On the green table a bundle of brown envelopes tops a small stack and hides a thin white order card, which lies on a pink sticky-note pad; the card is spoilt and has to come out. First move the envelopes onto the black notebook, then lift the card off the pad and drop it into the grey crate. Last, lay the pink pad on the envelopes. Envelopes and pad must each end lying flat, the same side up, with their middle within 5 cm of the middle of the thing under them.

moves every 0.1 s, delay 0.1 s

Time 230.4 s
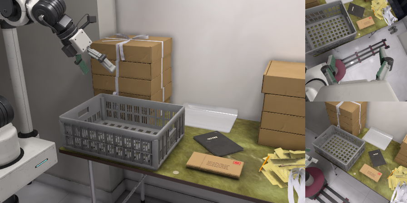C522 R453571500548583527573479435126e303513527

hold
B498500506
B494500521
B488500539
B485500551
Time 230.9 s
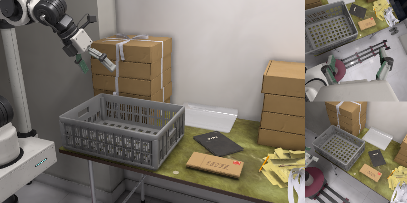C522 R452571505547583528575479437126e302513527

B484501551
B488501541
B493500523
hold
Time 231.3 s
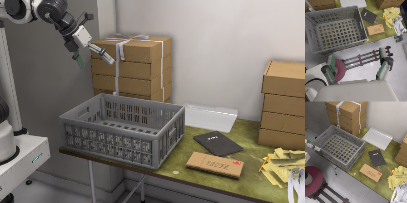C522 R447571523543584534583479448126e295513524

hold
hold
hold
hold
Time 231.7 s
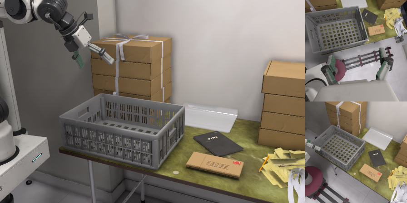C522 R447571523543583535583479448126e294513524

R511505502494490495500
R523510503487480490500
R539517505479467484500
R548522505473459481500
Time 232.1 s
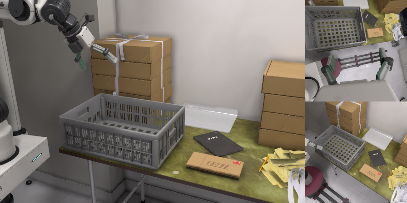C522 R450572523544583534586473456126e297511523

R553525505469454479500
R556527505467452478500
R556527505466451479500
R556527504464451480500
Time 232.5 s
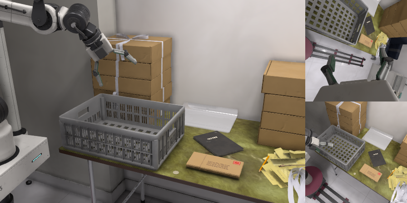C522 R469581525547583528582446521126e312506518

R555528503463451481500
R554528502462451482500
R552529502462451484500
R552529502461451486500
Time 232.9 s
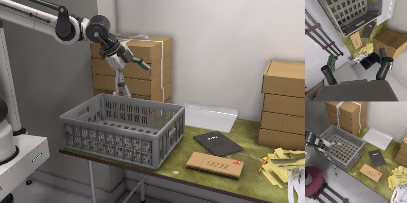C522 R485589526551583521548452573126e331503516

R550530502460452488500
R549530501459452489500
R548531500459452491500
R547531500459451492500
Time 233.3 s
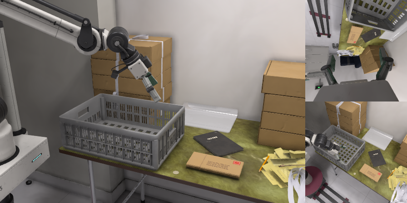C522 R503600526554583511487495599126e350503516

R546533499458451494500
R545534500458452496500
R544534500457452498500
R543535500458452500500
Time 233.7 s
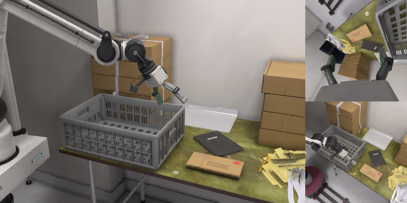C522 R518611526555583502439539569126e368506517

R541537500458452502500
R540538501458452504500
R539540501458452505500
R539542502458452507500
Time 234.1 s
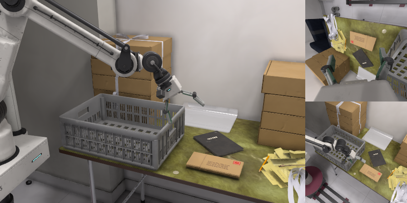C522 R532623526555583492417555504126e386513520

R538545503458452509500
R538548504459452511500
R538551506461454513500
R537554508464457513500
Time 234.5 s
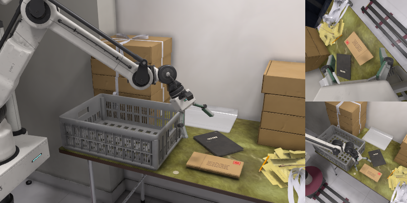C522 R545638527553583482428532438126e403523524

R535554512473467511500
R532551516482478507500
R527544516491488504500
R522537515
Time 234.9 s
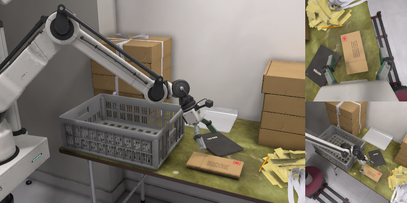C522 R556655530550583476454502411126e420537528

R514524511
hold
hold
hold
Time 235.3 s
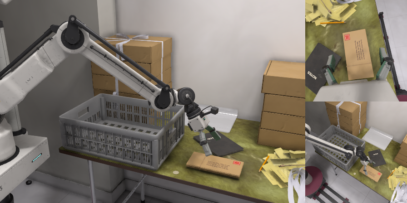C522 R561663534550583476457499410126e427546531

hold
R504513498500499500500
R508526496
R511538495
R512541495
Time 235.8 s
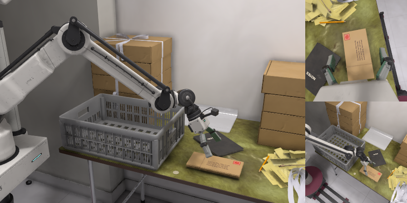C522 R562666533550583476458500409126e428548531

R510537496
R509531496
R505520497
hold
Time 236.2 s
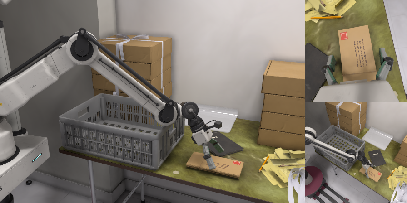C522 R565678532551583476458500409126e434557531

hold
R500501500
hold
hold
R500500500500500500478
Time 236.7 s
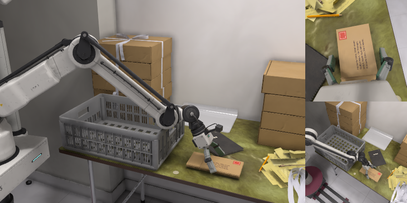C522 R566681531550583476458500409126e436559531

hold
hold
hold
hold
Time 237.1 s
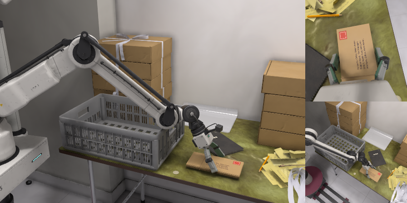C522 R566681531551583476458500409110e436559531

hold
R501493501500500500493
R501481502500500500504
R503471512
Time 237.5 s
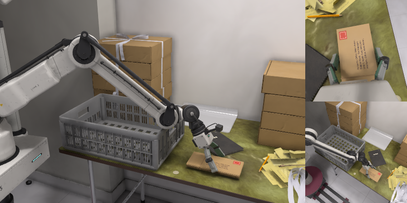C522 R566681531550583476458500409109e436559531

R506466529
R511471547
R514481561
R516491568
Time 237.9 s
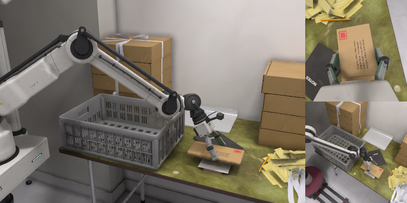C522 R568672539550583476458499409109e433556534

R517498572
R516501572
R516504570501499499500
R514510562
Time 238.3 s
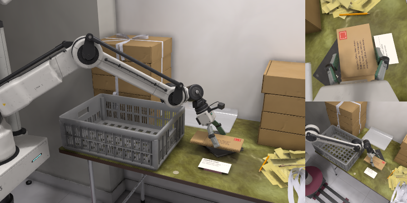C522 R574670564550583476457499410109e435563544

R511520549
R508527534
R504529518
R502523508
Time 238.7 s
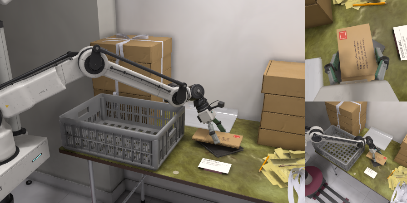C522 R578676580551583477458500409109e437575553

R500514502500500500500
hold
hold
hold
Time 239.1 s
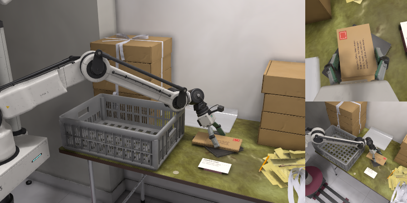C522 R578681581551583477458500409109e439580554

hold
R500500500500500500517
hold
hold
hold
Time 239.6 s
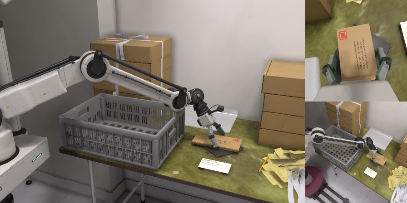C522 R578681581551583476458500409125e439580554

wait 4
R500488500
R499475499
R497461492
R494457483
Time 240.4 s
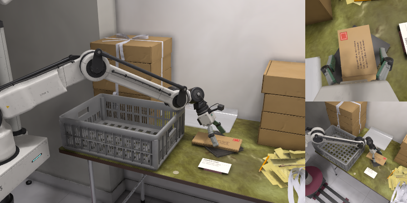C522 R578678581551583476458500409126e438578554

R491466467
R487479453
R486492443500500501500
R485498438501501501500
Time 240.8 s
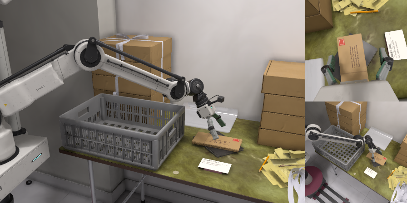C522 R576666572551583477458500409126e435566549

R485501438
R485503438500501501500
R486503441
R487502445
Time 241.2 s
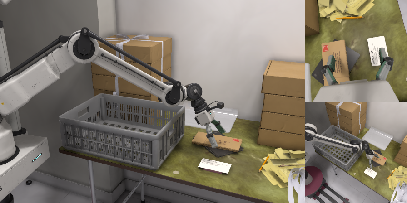C522 R571666552550583477458501409126e432556539

R488502452
R490501461
R494501475
hold
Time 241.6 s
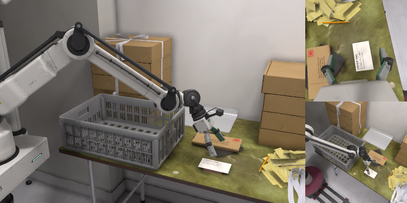C522 R566667536550583477458500409126e431551532

hold
R500501499
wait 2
R500500500
R501501500500500500460
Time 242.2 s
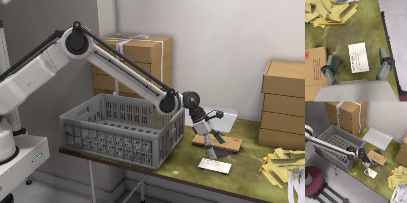C522 R566667532550584476457500410126e430551530

R507511496501500500460
R514522493501499500460
R520532489500499501464
R522535489
